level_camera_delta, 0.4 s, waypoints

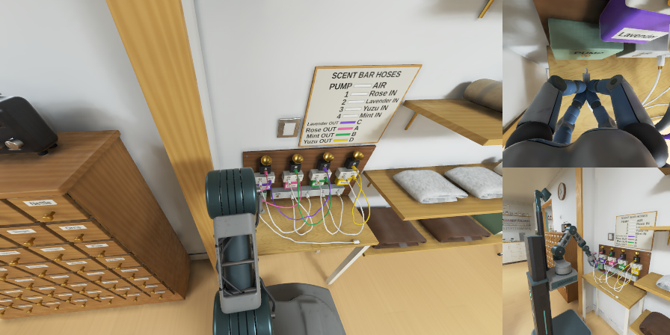R 30 712 508, 26 88 40, 77 6 -64, 5, tips 0 -14 156, 16 0 157, 0 10 158, -9 0 158. Base. Camera 811, 0 66 75, 100 0 0

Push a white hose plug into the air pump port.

R498494519488501499495t500520487i469500478m500466474r534500474 B500500500
